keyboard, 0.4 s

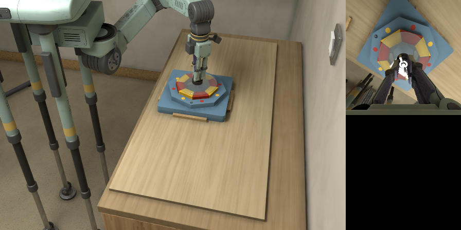R 90 789 1160, 0 100 0, 43 0 -90, 18. Base. Camera 1771, 0 65 76, 100 0 0

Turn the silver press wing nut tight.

> r1 e35 x18
